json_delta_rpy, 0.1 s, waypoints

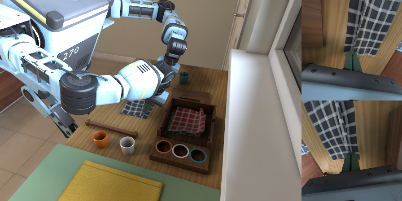R 460 -43 29, -34 -3 -94, 93 12 -34, 2. L 429 196 27, -32 -5 -95, -94 -11 33, 2. Base. Camera 767 -633 605, -34 71 -62, 90 43 0

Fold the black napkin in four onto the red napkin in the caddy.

{"right": {"position": {"x": 5.2, "y": -2.0, "z": -6.1}, "rotation": {"roll": -0.2, "pitch": -0.8, "yaw": 0.0}, "grip": 0.04}, "left": {"position": {"x": 3.5, "y": 2.4, "z": -6.1}, "rotation": {"roll": 0.5, "pitch": -0.3, "yaw": 0.0}}, "base": {"forward": -0.1, "left": 0.3, "turn_left": 0.0}}
